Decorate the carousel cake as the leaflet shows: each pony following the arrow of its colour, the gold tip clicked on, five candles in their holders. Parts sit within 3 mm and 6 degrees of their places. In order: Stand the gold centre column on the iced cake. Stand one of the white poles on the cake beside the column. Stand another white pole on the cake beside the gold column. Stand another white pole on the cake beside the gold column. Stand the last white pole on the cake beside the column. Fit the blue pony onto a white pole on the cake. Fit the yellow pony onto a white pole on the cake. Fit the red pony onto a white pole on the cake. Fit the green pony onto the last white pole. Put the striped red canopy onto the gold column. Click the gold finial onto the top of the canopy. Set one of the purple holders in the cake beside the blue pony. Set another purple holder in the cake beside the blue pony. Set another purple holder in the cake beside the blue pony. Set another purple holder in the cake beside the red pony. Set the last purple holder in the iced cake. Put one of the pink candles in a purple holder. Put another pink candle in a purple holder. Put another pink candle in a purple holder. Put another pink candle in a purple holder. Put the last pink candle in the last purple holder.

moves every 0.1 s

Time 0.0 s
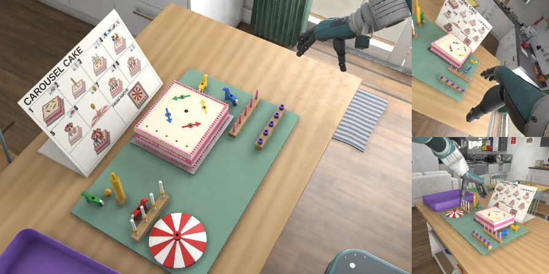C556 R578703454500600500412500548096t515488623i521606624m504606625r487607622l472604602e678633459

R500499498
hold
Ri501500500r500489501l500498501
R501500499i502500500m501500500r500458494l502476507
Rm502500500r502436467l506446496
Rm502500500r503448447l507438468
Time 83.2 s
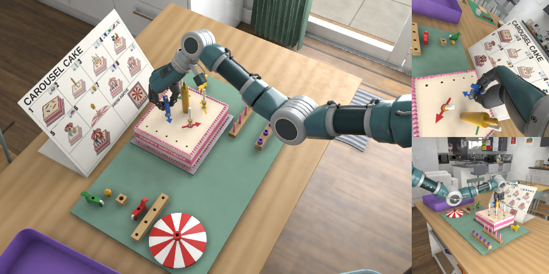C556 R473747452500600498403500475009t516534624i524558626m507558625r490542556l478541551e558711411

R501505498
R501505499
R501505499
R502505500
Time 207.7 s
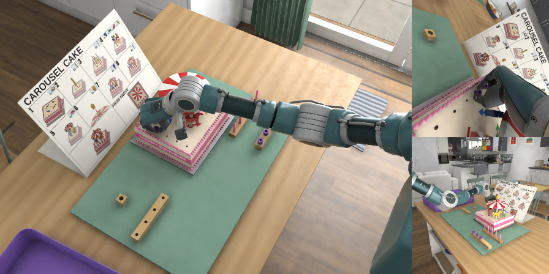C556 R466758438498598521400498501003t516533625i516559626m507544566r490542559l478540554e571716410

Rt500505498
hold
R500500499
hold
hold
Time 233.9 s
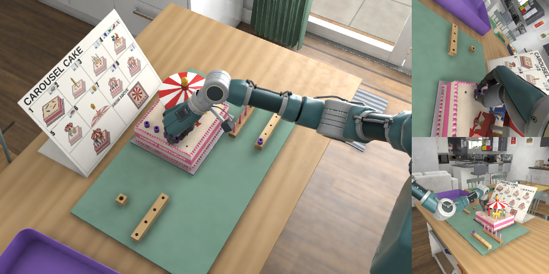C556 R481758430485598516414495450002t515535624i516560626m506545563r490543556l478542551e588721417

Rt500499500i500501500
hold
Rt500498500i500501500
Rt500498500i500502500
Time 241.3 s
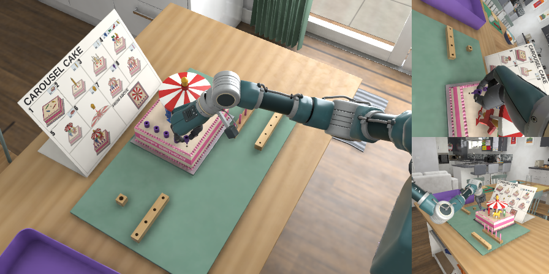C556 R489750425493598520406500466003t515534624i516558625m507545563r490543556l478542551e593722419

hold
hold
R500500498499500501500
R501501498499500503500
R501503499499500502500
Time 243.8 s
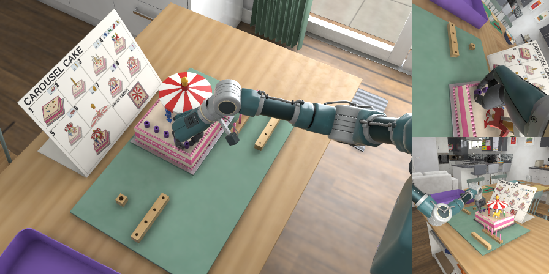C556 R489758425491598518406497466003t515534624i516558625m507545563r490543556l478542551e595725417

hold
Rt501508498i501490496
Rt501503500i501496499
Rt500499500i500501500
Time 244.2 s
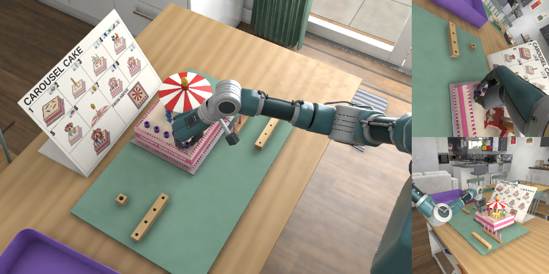C556 R489758425491598518406497466004t515533624i516559625m507545563r490543556l478542551e595725417

hold
Rt500499500i500502500
Rt500498500i500502500
Rt500497500i499503500
hold
Ri499503500m500500501
Ri500501500
R500498498
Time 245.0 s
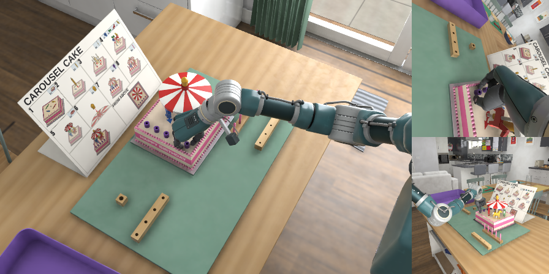C556 R489758425491598518406497466010t515529624i515564625m507545564r490543556l478542551e595725417

R500488498i500501500r500499501l500499501
R500475498m500500502r500498502l500499502
R501460501500501500500m500499505r500499504l500499503
R503450502i500501500m499498507r500499503l500499504e492488510
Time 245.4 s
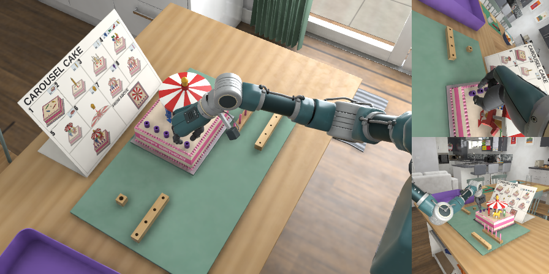C556 R489749425491598518406497467011t515529624i515565625m507545566r490541558l478541553e594723419

R508449508499503500500m499499506r500499506l501498505
R514455514498504500500m499501504l501499504
R523468523497506500500m500500502r500499504l501499503
R530481529497508500500m500500502r500500502
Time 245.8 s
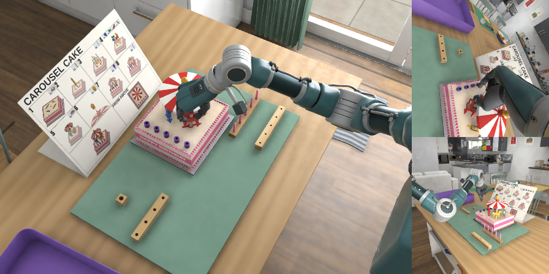C556 R494731431491598516404496472011t515529624i515566625m506544572r490540564l478540558e595718424

R536496534496510500500m500500502r500500502l500500502
R538504537496510500500m500500502
R539511538496510500500
R539513538496510500500
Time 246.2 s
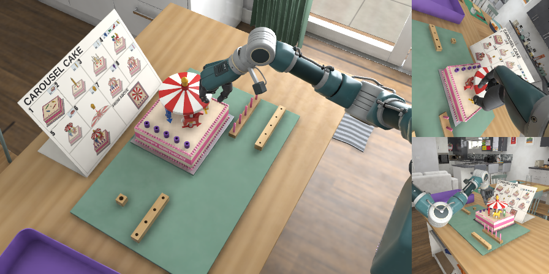C556 R509732447493599512401495486010t515529624i515566625m506543574r490540566l478539560e609717428

R539514538496510500500
R539514538496510501500
R539515537497510501500e529500499
R539516537497510501500
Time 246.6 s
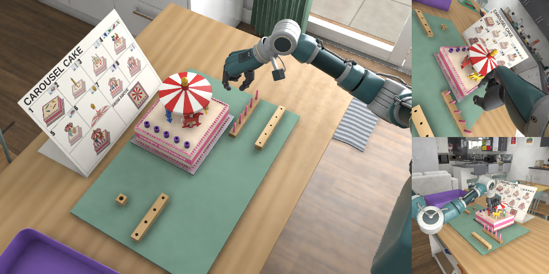C556 R525738463493600506400493501010t515529624i515566625m506543574r490540566l478539560e623717429

R537520536497510500500
R535525534497510501500
R529530527497508501500
R522532520498506501500
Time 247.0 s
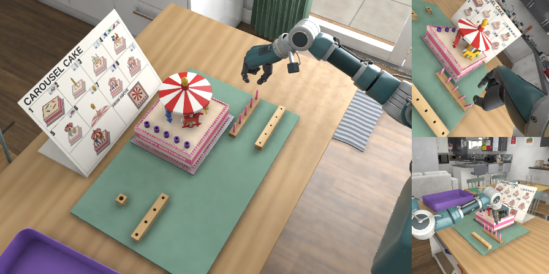C556 R539749477492600502401492514010t515529624i515566625m506543574r490540566l478539560e632718427

R513529511
R506523504
R503514500
hold
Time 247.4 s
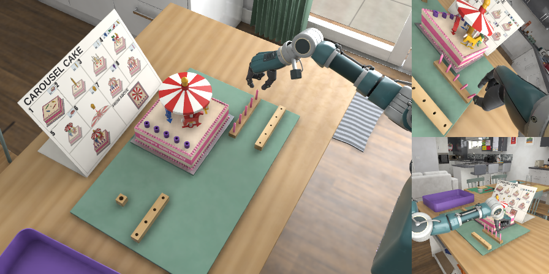C556 R543759481492600502402492517010t515529624i515566625m506543574r490540566l478539560e633720425

hold
R500498498500501500500
hold
hold
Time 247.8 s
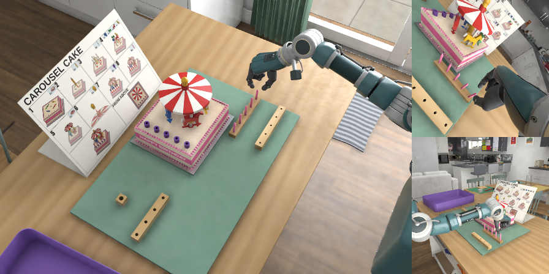C556 R543759481492600502402492518010t515529624i515566625m506543574r490540566l478539560e633720425

R500508500i500498500
R499516502t500502500i500497499
R499520501t501505499i501494498m500500497r500500498l501500498
R500516500t500499500i500499500m500501500r500500501l501500500
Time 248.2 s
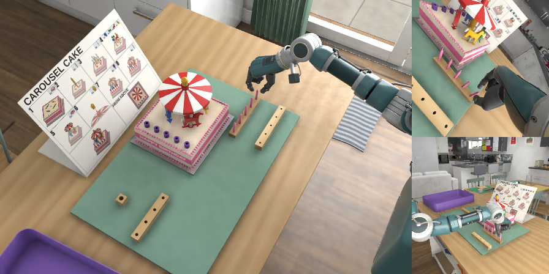C556 R542764482492600501402492518007t515531624i516562624m506543574r490540565l478539559e632721424

R501510499t500503500i500497500m500500499r500500499l501500499
Rt500502500i500498500m500500498r500500497l500500498
R501500498i500496499m500500497r500500497
Rt500498501i499503501m500500502r500500502l500500501
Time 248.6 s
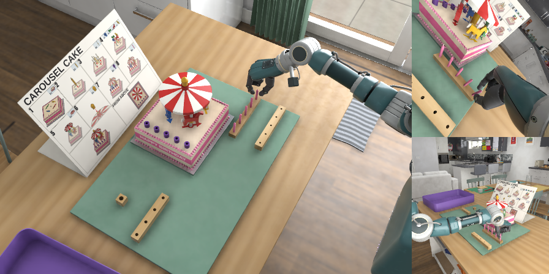C556 R542767482492600502402492518003t515533624i516559624m506544571r490540563l479540557e631722424

Rt500500501i500501501
Rt500503501i500499501
Rt500505500i500496500
Rt500506500i500495500
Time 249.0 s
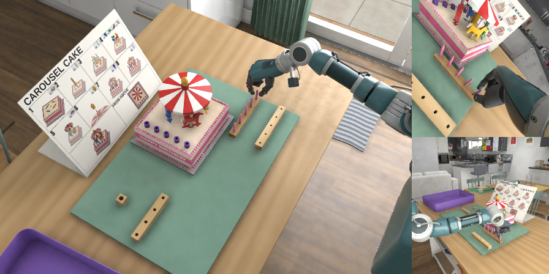C556 R543767482492600502402492518002t515535625i516559625m506543574r490540566l479540559e631722424

Rt500506500i501495500
Ri501495500
Rt500502499i500498499
Rt500505498i500494498m500500498r500500498l500500499
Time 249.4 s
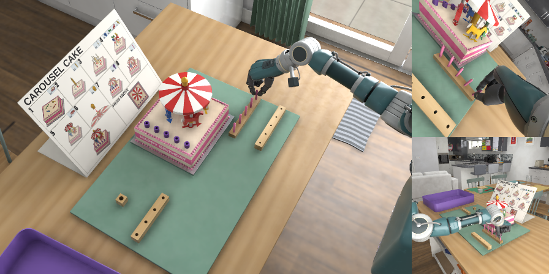C556 R543767482492600502402492518000t515538625i516556626m506543574r490540566l479540559e631722424

Rt501506497m500500497r500500497l500500497
Rt500507498i501494498m500500497
Rm500500497r500500497
Rm500500497r500500497l500500498
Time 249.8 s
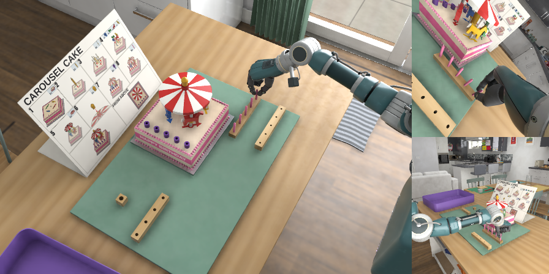C556 R543767482492600502402492518000t515539624i516556625m506544571r490540563l479540556e631722424

Rt501506498m500500497l500501498
R500497499
R500486499m500500497r500501498l500501498
R500472499
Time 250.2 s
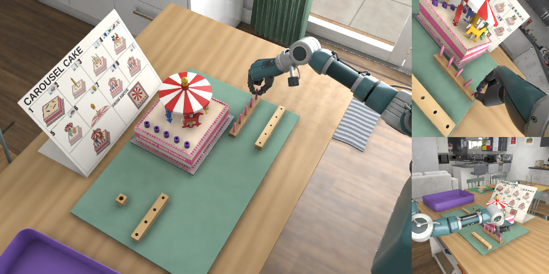C556 R542765482492600501402492518000t515539624i516556625m506544568r490540560l478541554e632721424

R500458499
R500449498
R496444497
R492444495
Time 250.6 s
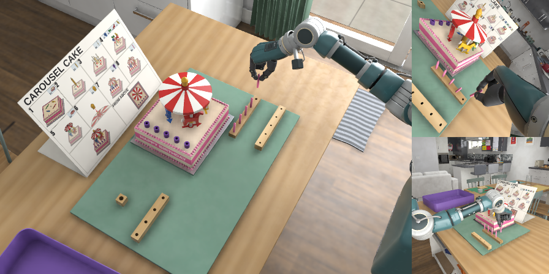C556 R542746481492600502402492518000t515539624i516556625m506544566r490541559l478541553e633716429

R484447492
R477451489
R469456485
R462463482
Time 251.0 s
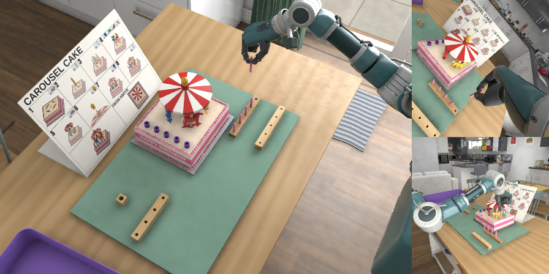C556 R533726477492600502402492518000t515539624i516556625m506544566r490541559l478541553e626710434

R457471479
R454477478
R452481477
R452482477
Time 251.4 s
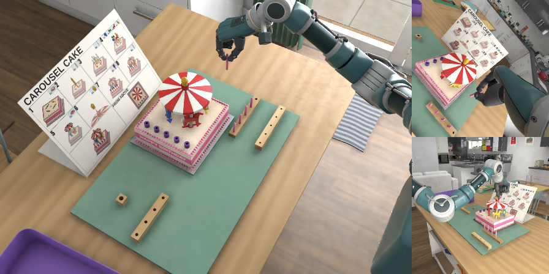C556 R515716469493600502402493518000t515539624i516556625m506544566r490541559l478541553e608707436

R452482476
R452482477
R452482477
R452483477
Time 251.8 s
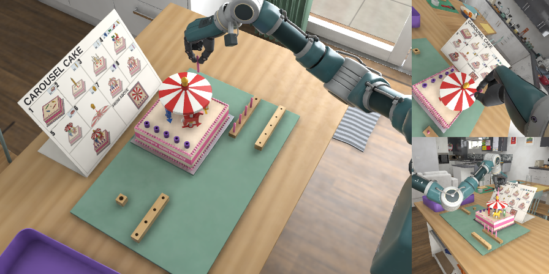C556 R494709460493600501402493517000t515539624i516556625m506544566r490541559l478541553e590702433

R452483476
R452484476
R452488477
R454496478
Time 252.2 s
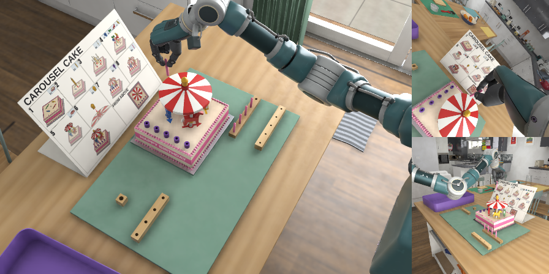C556 R474703451493600501402493517000t515539624i516556625m506544566r490541559l478541553e572695427

R460509480
R468523483
R479537489
R487548492
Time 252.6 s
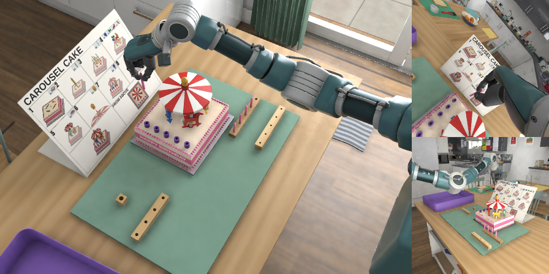C556 R460711444493600501402493517000t515539624i516556625m506544566r490541559l478541553e562693420

R495554496500500500500
R499555497
R501550498
R502543498
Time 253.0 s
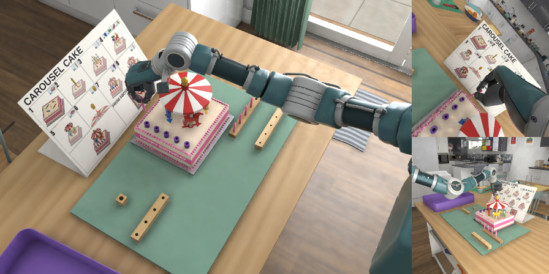C556 R458733443493600501402493517000t515539624i516556625m506544566r490541559l478541553e563701416

R501532498
R501523498
R501511498
hold
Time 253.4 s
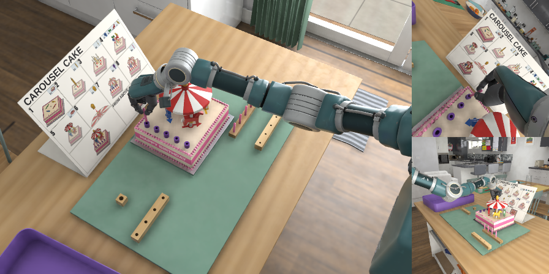C556 R458744443493600501402493518000t515539624i516556625m506544566r490541559l478541553e564704414

R501499499
hold
hold
R500500497501500501500
R500501497502500502500
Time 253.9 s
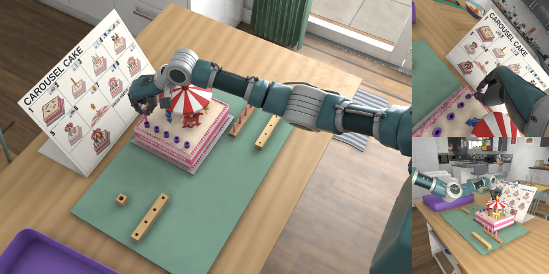C556 R458744443492600501402492518000t515539624i516556625m506544566r490541559l478541553e564705414

R501503497502500502500
R501504498
R501504498
R500503498
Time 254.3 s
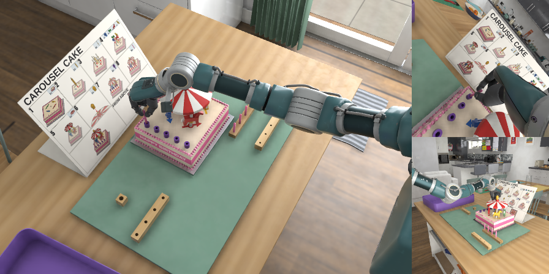C556 R458745443491600503402490517000t515539624i516556625m506544566r490541559l478541553e565706413

hold
R501501498
hold
R501502499
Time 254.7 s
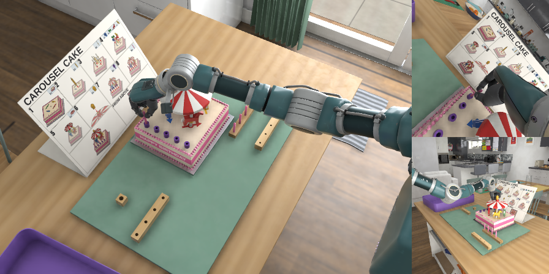C556 R458746443491600503402490517000t515539624i516556625m506544566r490541559l478541553e565707413

R501502499
R501502498
R501501498t502506498r499501500
R501501498
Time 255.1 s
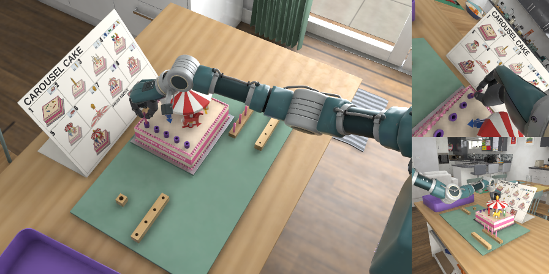C556 R458747443491600503402490517000t515539624i516556625m506544566r490541559l478541553e565707413

R501502498
R501502498
R500502499
R500502499
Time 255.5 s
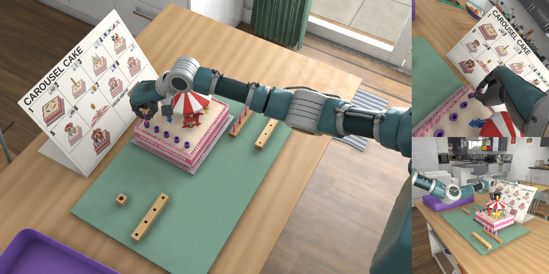C556 R458748443491600503402490517000t516539624i516556625m506544566r490542559l478541553e565707413

hold
hold
hold
hold
Rt500503499i500497499
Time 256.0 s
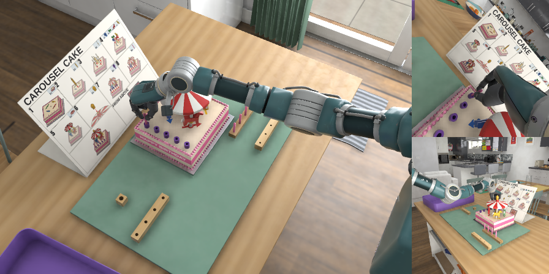C556 R458749443491600503402490517000t516539624i516556625m506544566r490542559l478541553e565707413

Rt500501500i500499500
Rt500499500i500501500
Rt500498500i500502500
Rt500498500i500502500
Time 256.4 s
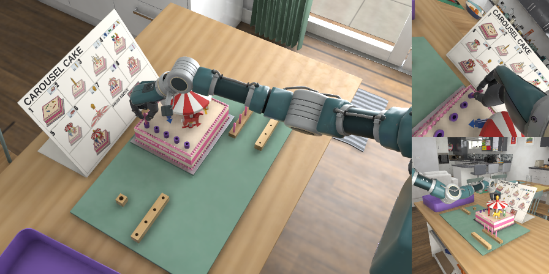C556 R458749443491600503402490517000t516537624i516557625m506544566r490542559l478541553e565707413

Rt500497500i499503500
R501498498t500494500i499506500m500500502r500500502l500500502
Rt499495500l501498503
Rt499496500m500500502
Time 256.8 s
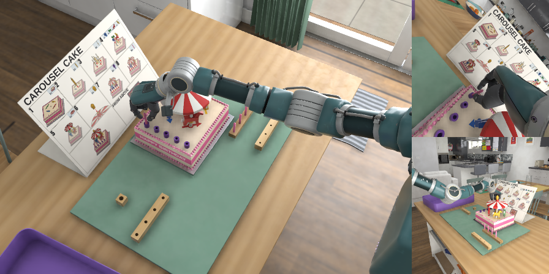C556 R458749443491600503402490517005t516532624i515562625m507544568r490542561l478540555e565707413

Rm500500502r500500502l501499504
R500492499m500500502r500500502
R500479498m500500502r500500502
R500463498m500500502r500500502
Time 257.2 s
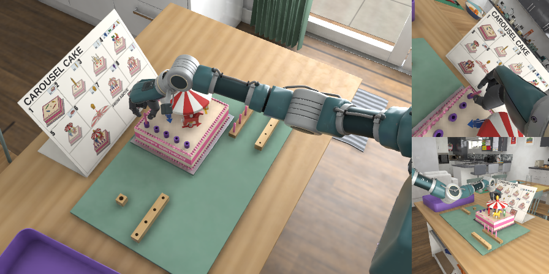C556 R458745443491600503402490517008t515531624i515563625m507544570r490542563l479539559e565706413

R501451498m500500502l500500501
R503444500m500500502
R507443502m500500502r500499501
R516450505m499500502
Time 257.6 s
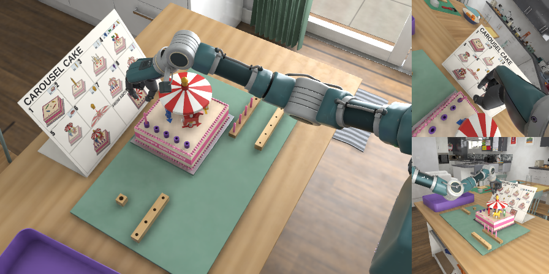C556 R459724443490599503402490517008t515531624i515563625m507544572r490541565l479539559e565701417

R527460508
R537474512m500500501r500499501
R547489516499500499500m500500501
R552502518
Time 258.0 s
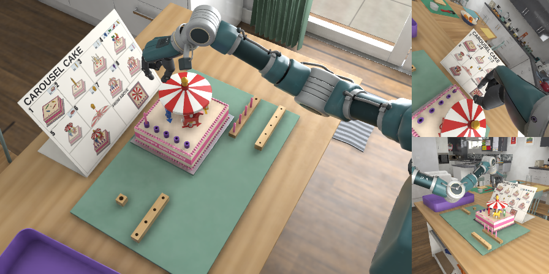C556 R473713449491600503402490517008t515531624i515563625m506543574r490540566l479539559e574702425

R554510519
R554514518
R554515518499500499500
R553515518e549509511
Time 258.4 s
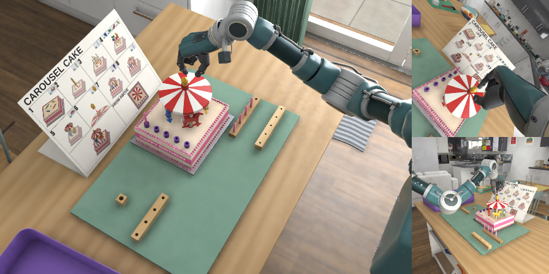C556 R496717457491600502402491518008t515531624i515563625m506543574r490540566l479539559e594709431

R553514518
R553515519
R553516518
R551521517499500499500
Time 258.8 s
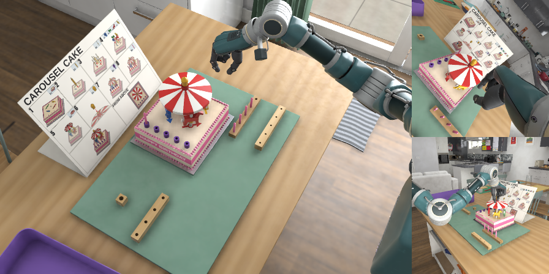C556 R517724466491600502402491518008t515531624i515563625m506543574r490540566l479539559e615712433

R547527516
R540536513
R532544510500499499500
R523549507
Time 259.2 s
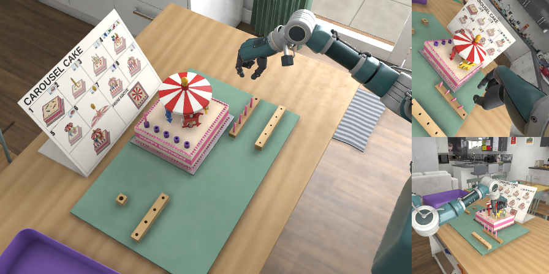C556 R534738472492600501402492517008t515531624i515563625m506543574r490540566l479539559e631714431

R514548504
R507541501
R503531498
R501520498
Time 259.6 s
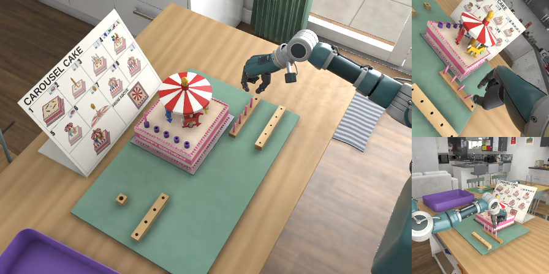C556 R538756473492600501402492517008t515531624i515563625m506543574r490540566l479539559e634719426

R501509498
hold
hold
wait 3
R500498499
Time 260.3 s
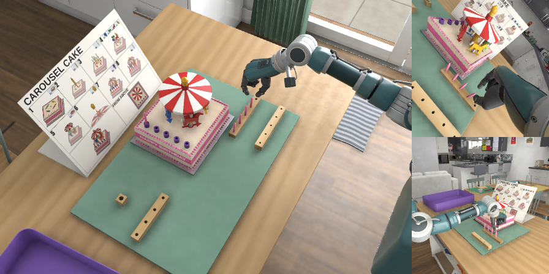C556 R538758473492600501402492517008t515531624i515563625m506543574r490540566l479539559e634719426

hold
hold
hold
R500509499
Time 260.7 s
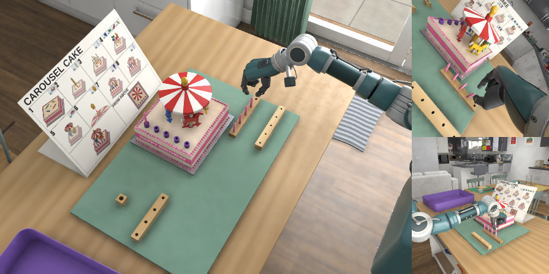C556 R538758474492600501402492517008t515531624i515563625m506543574r490540566l479539559e634719426

R500519498
R500523498
R500518498
R500510498
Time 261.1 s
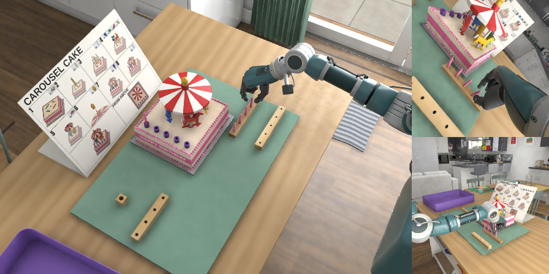C556 R538767473492600501402492517008t515531624i515563625m506543574r490540566l479539559e633722424

R501503498
hold
hold
Rt500502500i500497500
R500499499t500505500i501495500
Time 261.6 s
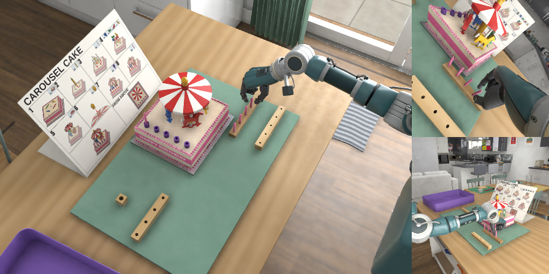C556 R538767473492600501402492517006t515531624i515562626m506543574r490540566l479539559e633722423

Ri501495500
Rt500504500i501494500
Rt500504500i500495500
Rt500504500i500495500
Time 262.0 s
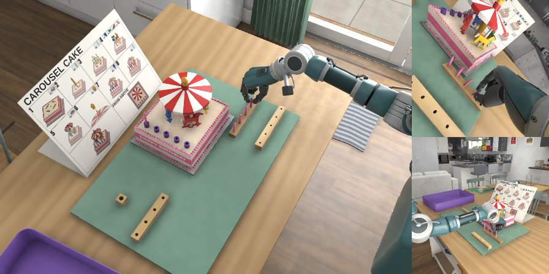C556 R538767473492600501402492517000t515536624i516556626m506543574r490540566l479539559e633722424

Rt500504500i501494500
Rt500503499i501495498m500500499r500500499
Rt500504498i501494497m500500497r500500497l500500498
Rt501508498i501493498
